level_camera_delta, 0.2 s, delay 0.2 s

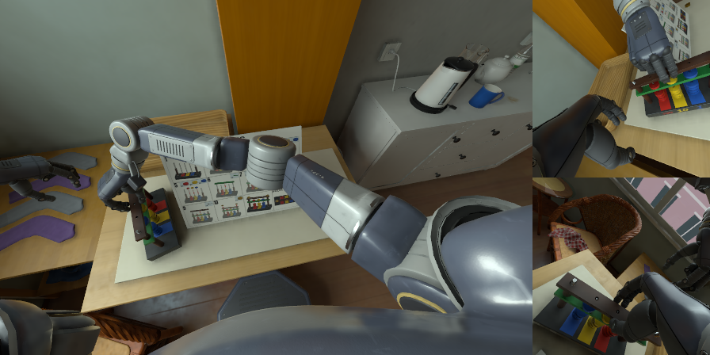R -379 510 238, -1 100 -3, -89 -2 -46, 25, tips 15 26 125, 24 65 127, 6 65 125, -10 43 56, -22 42 51. L -554 468 258, 0 100 1, -63 0 -78, 46, tips 14 -16 125, 24 -77 126, 6 -77 126, -10 -40 66, -22 -39 59. Base. Head -11 57. Camera 689, 0 84 54, 100 0 0

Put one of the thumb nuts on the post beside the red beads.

R543467507501503499522t500490500i500514499m500512500r500497505l500498504 L524499498500502500499t500500500i500500500m500500500r500500500l500500500 B500500500 E499500
